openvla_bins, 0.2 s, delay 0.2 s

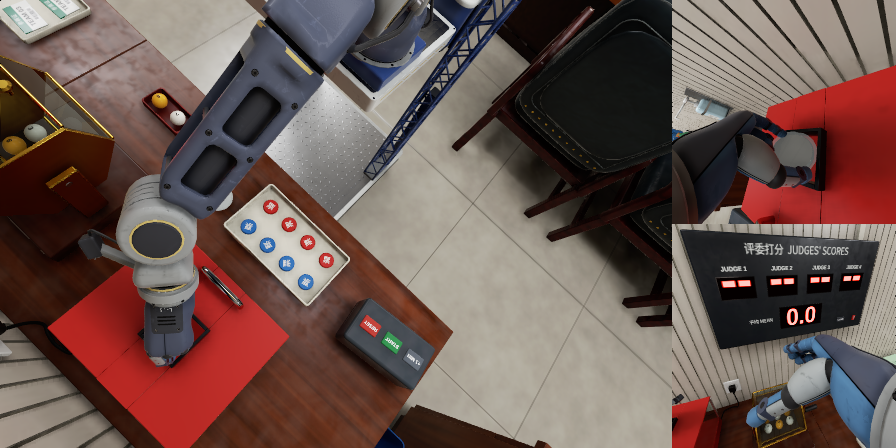R -289 -382 314, -9 95 30, -93 3 -38, 81, tips 13 -10 103, 18 89 104, 3 90 105, -11 90 102. L -232 153 513, -23 30 92, -5 -95 30, 34, tips 14 -8 104, 13 -72 105, 6 -38 53, -9 -36 47. Camera 1616, 23 -30 -92

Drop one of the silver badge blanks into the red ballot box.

128 128 128 128 128 128 255 128 128 128 128 128 128 128 128 128 128 128 128 128 128 127 128 128 128 62 127 140 131 127 115 130 128 128 128 128 128 128
